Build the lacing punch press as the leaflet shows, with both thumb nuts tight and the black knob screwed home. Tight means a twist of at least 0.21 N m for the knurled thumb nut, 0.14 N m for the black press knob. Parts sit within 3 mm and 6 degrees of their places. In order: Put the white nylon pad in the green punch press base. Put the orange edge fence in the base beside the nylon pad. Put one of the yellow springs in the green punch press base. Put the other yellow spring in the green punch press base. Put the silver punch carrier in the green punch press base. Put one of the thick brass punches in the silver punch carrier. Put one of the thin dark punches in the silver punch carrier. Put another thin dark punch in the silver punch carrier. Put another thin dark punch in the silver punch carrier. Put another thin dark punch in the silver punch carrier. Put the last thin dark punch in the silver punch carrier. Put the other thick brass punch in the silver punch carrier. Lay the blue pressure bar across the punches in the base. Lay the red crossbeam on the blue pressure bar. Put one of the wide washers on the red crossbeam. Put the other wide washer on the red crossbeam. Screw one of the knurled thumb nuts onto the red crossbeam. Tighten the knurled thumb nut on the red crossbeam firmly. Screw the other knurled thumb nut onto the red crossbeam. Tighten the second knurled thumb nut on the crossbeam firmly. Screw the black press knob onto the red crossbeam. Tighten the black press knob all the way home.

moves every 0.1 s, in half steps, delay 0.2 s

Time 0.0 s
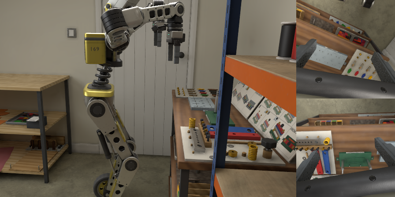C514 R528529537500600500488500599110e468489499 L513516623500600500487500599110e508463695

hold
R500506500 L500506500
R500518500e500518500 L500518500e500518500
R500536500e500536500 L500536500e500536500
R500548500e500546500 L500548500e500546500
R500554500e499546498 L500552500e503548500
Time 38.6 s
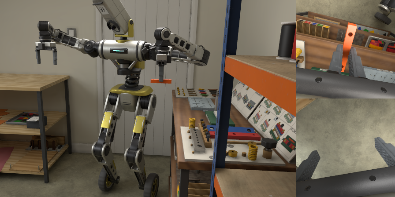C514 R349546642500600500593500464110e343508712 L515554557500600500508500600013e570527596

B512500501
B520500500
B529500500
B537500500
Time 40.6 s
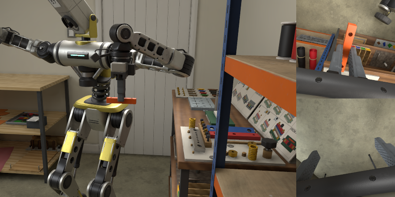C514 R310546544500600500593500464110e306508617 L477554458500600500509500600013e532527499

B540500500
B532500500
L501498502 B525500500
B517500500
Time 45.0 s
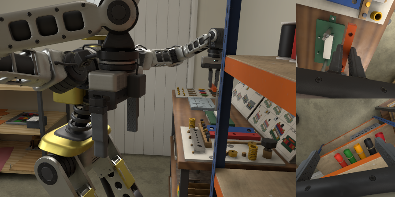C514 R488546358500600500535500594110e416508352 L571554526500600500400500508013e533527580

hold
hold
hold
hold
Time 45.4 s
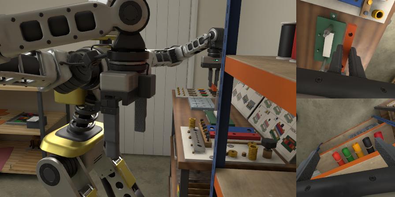C514 R491547358500600500533500594110e421508350 L571554527500600500400500506013e532527581

L515500511
L534502525
L556506541
L571512553
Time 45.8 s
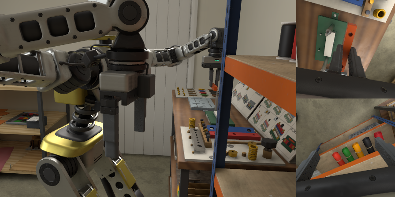C514 R491546358500600500533500594110e421508351 L574554529500600500400500506013e532527580

L576528557
L574548553500502497500
L559574542
L539592529
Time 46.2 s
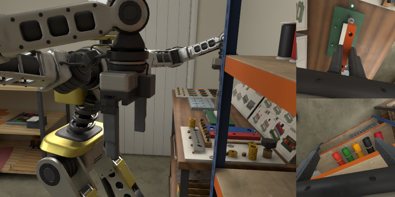C514 R491546358500600500533500594110e421508351 L588558539499600499400499506013e533528579

L520600515
L507596507
L501574502
L500550500
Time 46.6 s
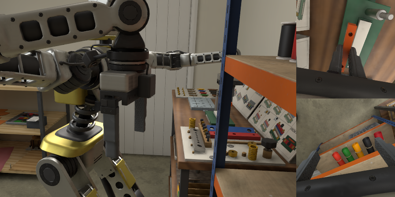C514 R491546358500600500533500594110e421508351 L596578545500600500400500507013e533532579

L500524500
hold
hold
L500508500501502502500
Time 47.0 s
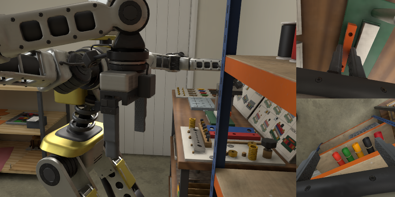C514 R491546358500600500533500594110e421508351 L596587545500600500400500507013e532535579

L500514500
L502518499
L500516500
L500516500
L500514500
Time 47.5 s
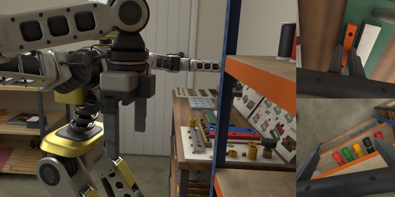C514 R491546358500600500533500594110e421508351 L596589545499600500400499508013e533536579

L500508500
hold
L500502500
hold
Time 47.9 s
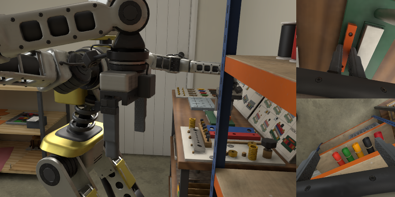C514 R491546358500600500533500594110e421508351 L596592545500600500400500508013e532536579

L500502500500502500510
L500502500500502500508
L500502500500500500500
hold
L500496500
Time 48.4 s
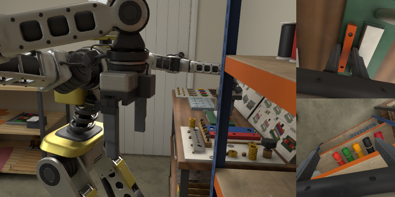C514 R491547358500600500533500594110e421508351 L596592545500600500400500509021e532536579

L500480500
L500460500500502500500
L500432500500506500500
L499410498500510500500
L493398493500514500500
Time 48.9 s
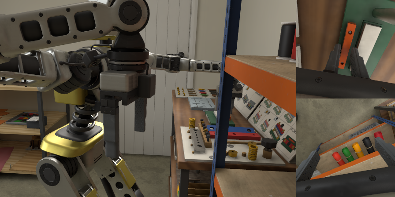C514 R491546358500600500533500594110e421508351 L596588545500600500400500509021e532535579

L480402485500518500504
L455428468500522500500
L431460451500524500506
L420496441501524502500
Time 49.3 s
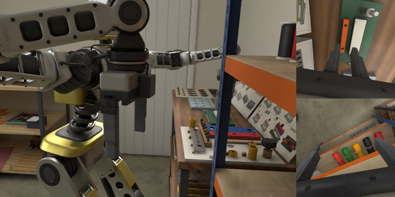C514 R491546358500600500533500594110e421508351 L594568543500600500402500519022e534531579

L418522438501522502504
L416536436498520501500
L416540436498518501504
L416540436498518501500e497502502
